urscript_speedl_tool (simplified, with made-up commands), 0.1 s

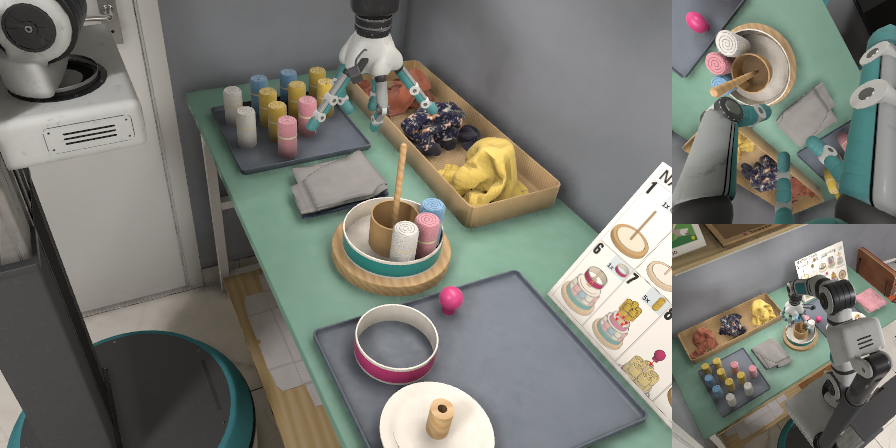R 72 521 922, 0 100 0, -32 0 95, 60, tips 0 -38 146, 113 -36 129, 22 31 147, -23 30 147, -110 -35 132. Base. Camera 1574, 2 65 76, 100 -3 0

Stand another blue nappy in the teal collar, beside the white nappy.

speedl(in_tool([0.045, 0.239, 0.025, -0.01, -0.02, 0.33]), a=5)
rq_move(159)
set_thumb([0.000, 0.000, 0.000])
set_index([0.000, 0.000, 0.000])
set_middle([0.000, 0.000, 0.000])
set_ring([0.000, 0.000, 0.000])
set_little([0.000, 0.000, 0.000])
set_base([0.000, 0.000, 0.00])
